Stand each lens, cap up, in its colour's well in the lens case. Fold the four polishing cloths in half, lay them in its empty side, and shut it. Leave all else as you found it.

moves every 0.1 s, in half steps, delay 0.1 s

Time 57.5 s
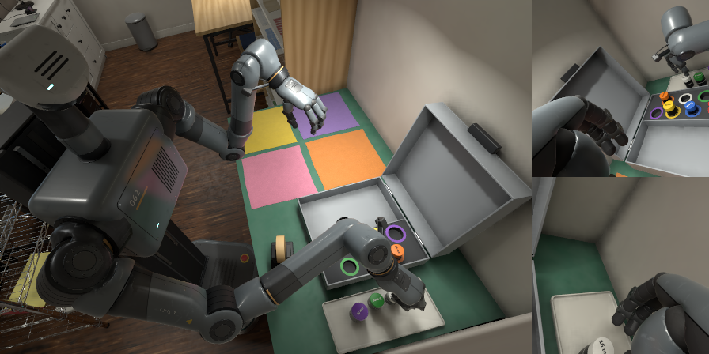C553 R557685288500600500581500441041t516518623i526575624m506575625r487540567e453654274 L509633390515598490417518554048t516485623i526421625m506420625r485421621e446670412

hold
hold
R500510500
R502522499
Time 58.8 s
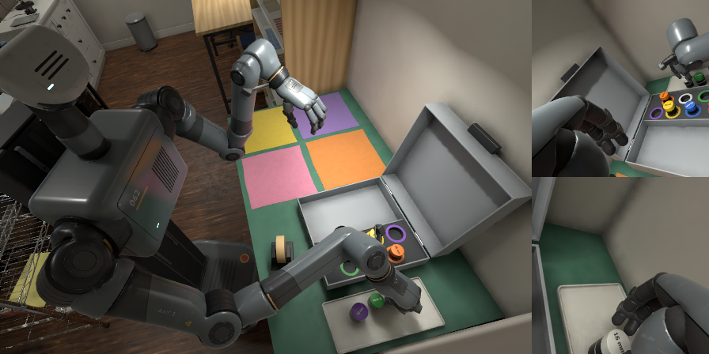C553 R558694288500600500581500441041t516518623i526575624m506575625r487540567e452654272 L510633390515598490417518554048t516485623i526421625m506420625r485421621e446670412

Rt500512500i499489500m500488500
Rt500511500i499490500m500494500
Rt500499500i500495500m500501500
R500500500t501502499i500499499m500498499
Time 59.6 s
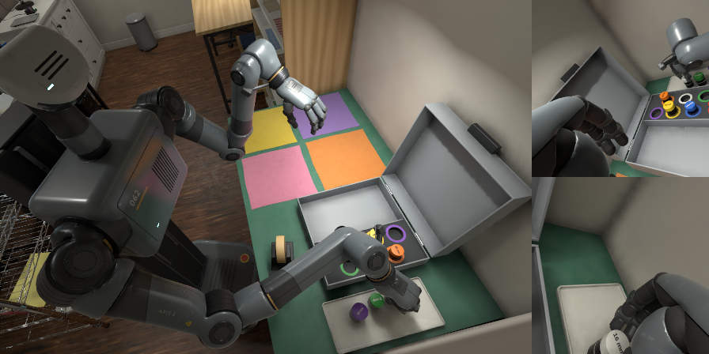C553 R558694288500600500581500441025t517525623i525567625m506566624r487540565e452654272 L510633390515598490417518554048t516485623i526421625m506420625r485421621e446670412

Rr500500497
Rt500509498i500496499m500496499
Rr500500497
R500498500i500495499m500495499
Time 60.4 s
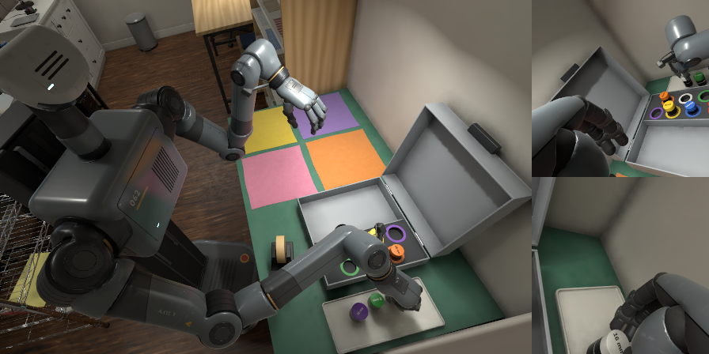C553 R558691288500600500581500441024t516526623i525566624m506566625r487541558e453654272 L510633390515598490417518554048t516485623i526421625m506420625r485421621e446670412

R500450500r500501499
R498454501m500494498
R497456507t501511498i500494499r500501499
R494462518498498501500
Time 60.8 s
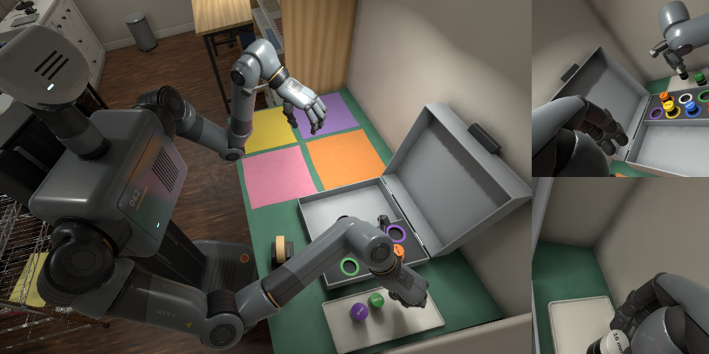C553 R558680288500600500581500441024t516526623i525566624m506566625r487542557e454652271 L510633390515598490417518554048t516485623i526421625m506420625r485421621e446670412

R488476538498488501500
R483492553500476500500
R480498559500470500500e491510496
R480500559500470500500
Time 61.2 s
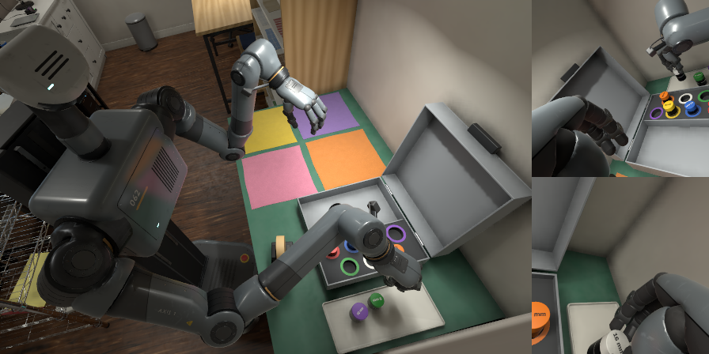C553 R555676297500600500588500452024t516526623i525566625m506566625r486543556e454652272 L510633390515598490417518554048t516485623i526421625m506420625r485421621e446670412

R481502558501470502500
R481502558501472502500
R486510546500482500500
R490520530
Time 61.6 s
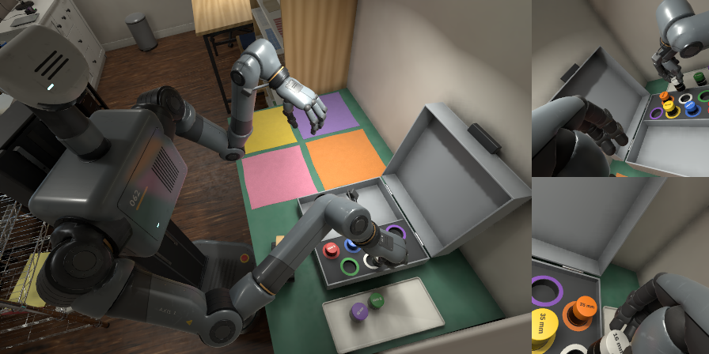C553 R551677310500600500596500471024t516526623i525566625m506566625r486543556e452654272 L510633390515598490417518554048t516485623i526421625m506420625r485421621e446670412

R495520515
R498516504
R499514498
R499514498
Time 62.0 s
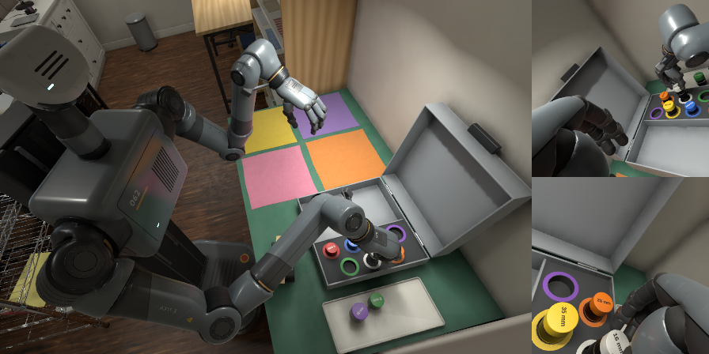C553 R550681313500600500596500473024t516526623i525566625m506566625r486543556e451656274 L510633390515598490417518554048t516485623i526421625m506420625r485421621e446670412

R500508500
hold
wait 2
R499502498
R499506498
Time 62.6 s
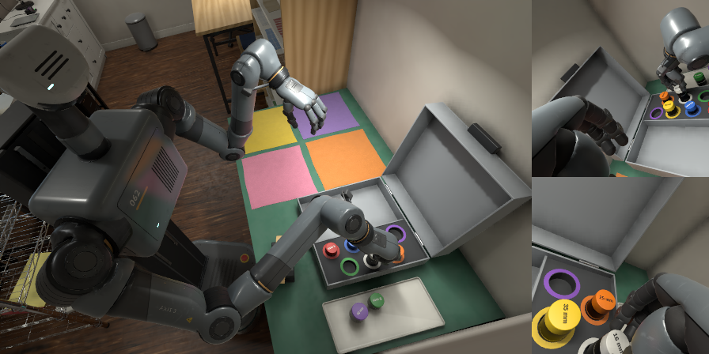C553 R550682313500600500596500472024t516526623i525566625m506566625r486543556e451656274 L510633390515598490417518554048t516485623i526421625m506420625r485421621e446670412

R499510498
R497512499
R498514501
R500514500
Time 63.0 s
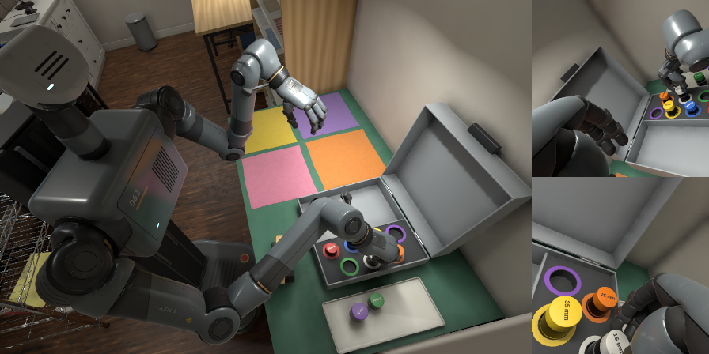C553 R550684312500600500596500472024t516526623i525566625m506566625r486543556e450657274 L510633390515598490417518554048t516485623i526421625m506420625r485421621e446670412

R500514500
R500514500
R500512500
hold
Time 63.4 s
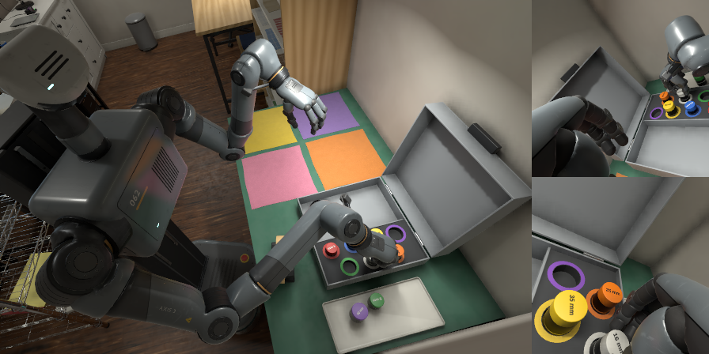C553 R550687312500600500596500472024t516526623i525566625m506566625r486543556e449658274 L510633390515598490417518554048t516485623i526421625m506420625r485421621e446670412

R499502498
hold
hold
hold
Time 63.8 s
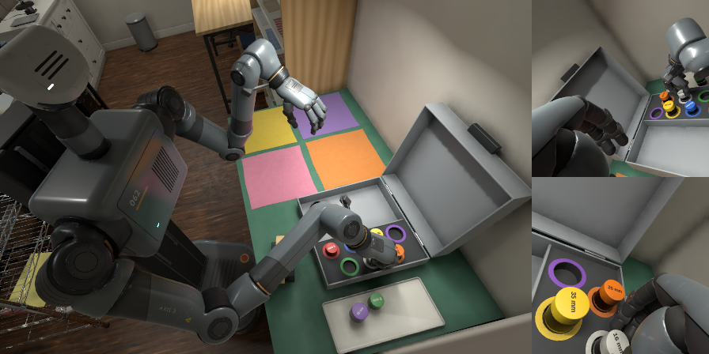C553 R550689312500600500596500472024t516526623i525566625m506566625r486543556e449658274 L510633390515598490417518554048t516485623i526421625m506420625r485421621e446670412

Rt500506499i500497499m500497499
Rt500501500i500499500m500499500
Rt500499500i500501500m500501500
Rt500499500i500502500m500502500
Rt500498500i500503500m500503500
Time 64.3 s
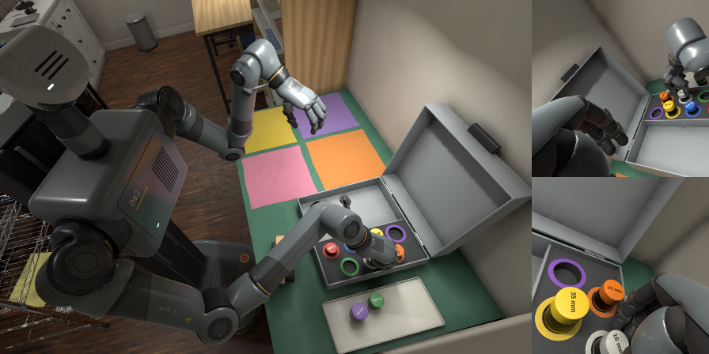C553 R550689312500600500596500472026t516525624i525567625m506566625r486543556e449658274 L510633390515598490417518554048t516485623i526421625m506420625r485421621e446670412

Rt500497500i500503500m500503500
Rt500494500i501507500m500507500r500499504
Rt501496500r500499505
Rr500500506
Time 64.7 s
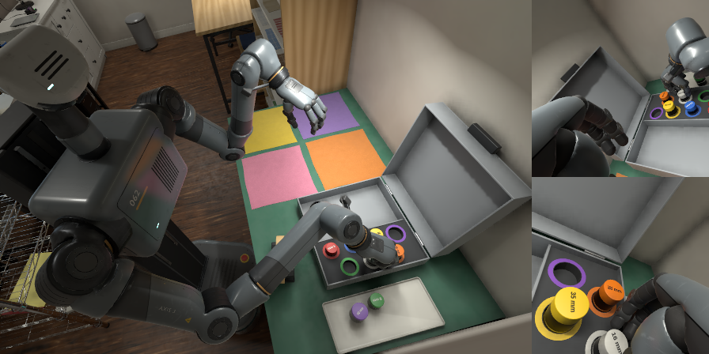C553 R550689312500600500596500472033t516521624i526571625m506571625r486542557e449658274 L510633390515598490417518554048t516485623i526421625m506420625r485421621e446670412

Ri500501500r500499506
Rr500499505
Rr500499504
R500496500
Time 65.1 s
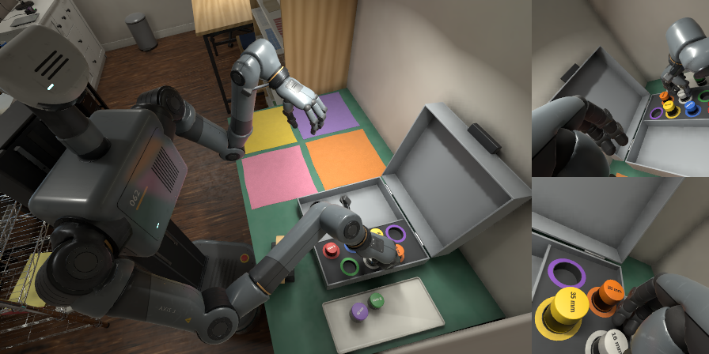C553 R550689312500600500596500472040t517519624i526575625m506575625r487541564e449658274 L510633390515598490417518554048t516485623i526421625m506420625r485421621e446670412

R498490501
R498476501
R500460500
R500462500
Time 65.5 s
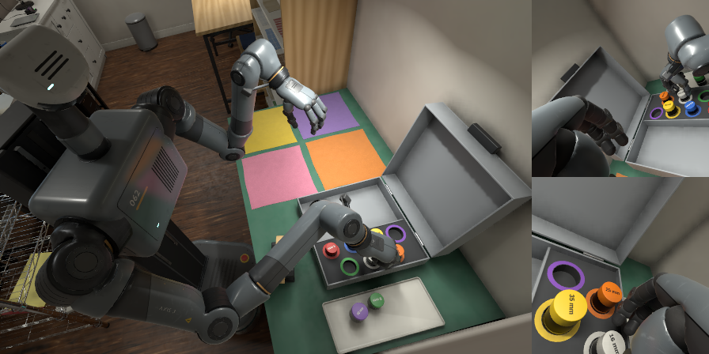C553 R549686312500600500596500472040t517519624i526575625m506575625r487541566e449658274 L510633390515598490417518554048t516485623i526421625m506420625r485421621e446670412

R500480500
hold
R500500500
hold
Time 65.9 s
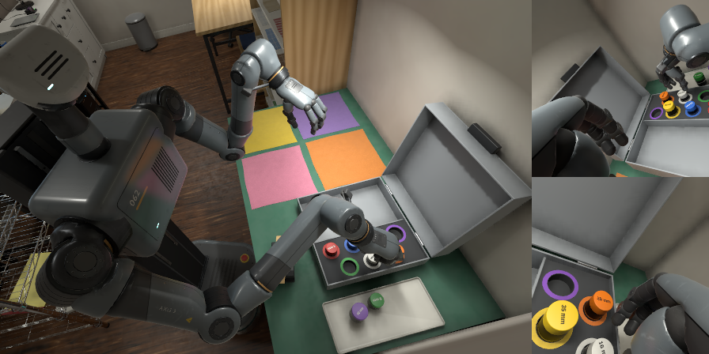C553 R550681312500600500596500472040t517519624i526575625m506575625r487541566e451656274 L510633390515598490417518554048t516485623i526421625m506420625r485421621e446670412

R500494496
R499486487
R496484470500502500500t500499500i500501500e498498478
R493492450500508500500e491502470
R493498439500512500500m500501500
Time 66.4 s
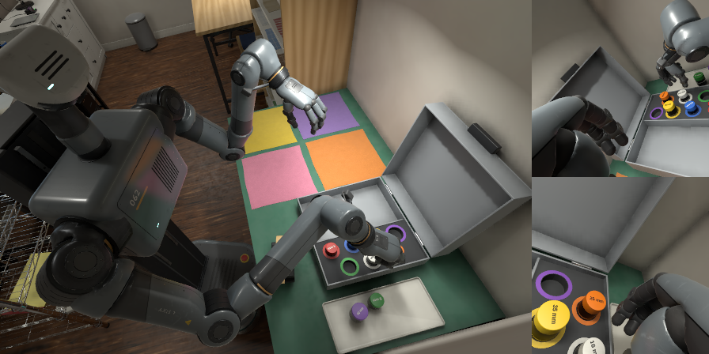C553 R549679309500600500596500472040t517519624i526575625m506575625r487541566e451656272 L510633390515598490417518554048t516485623i526421625m506420625r485421621e446670412

R492500437500512500500t500499500i500501500
R492500437500512500500t500498500i500501500m500502500
R494500436500512500500i500501500
R495508449500510500500t500499500
